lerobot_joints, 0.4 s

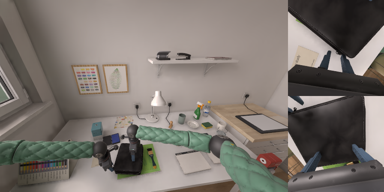R joints 66 14 -90 98 66 -87 -12, 643 159 78, -1 0 -100, 99 11 -1, 100. L joints 64 68 -99 126 59 -58 7, 540 298 42, 11 -18 -98, -84 -54 0, 32. Torso joints 739. Base. Camera 150 18 791, 89 13 -43, 14 -99 0
{"right_j1.pos": 65.9, "right_j2.pos": 14.0, "right_j3.pos": -90.3, "right_j4.pos": 97.7, "right_j5.pos": 66.4, "right_j6.pos": -86.9, "right_j7.pos": -12.1, "right_grip.pos": 91, "left_j1.pos": 63.5, "left_j2.pos": 68.3, "left_j3.pos": -98.9, "left_j4.pos": 125.9, "left_j5.pos": 59.1, "left_j6.pos": -57.6, "left_j7.pos": 7.3, "left_grip.pos": 29, "t1.pos": 739.3, "forward.pos": 0.0, "left.pos": 0.0, "turn_left.pos": 0.0}

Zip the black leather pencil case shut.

{"right_j1.pos": 65.4, "right_j2.pos": 13.9, "right_j3.pos": -91.1, "right_j4.pos": 97.4, "right_j5.pos": 65.2, "right_j6.pos": -86.3, "right_j7.pos": -12.0, "right_grip.pos": 91, "left_j1.pos": 67.8, "left_j2.pos": 66.1, "left_j3.pos": -101.2, "left_j4.pos": 121.6, "left_j5.pos": 67.9, "left_j6.pos": -58.3, "left_j7.pos": -18.7, "left_grip.pos": 29, "t1.pos": 738.3, "forward.pos": 0.0, "left.pos": 0.0, "turn_left.pos": 0.0}
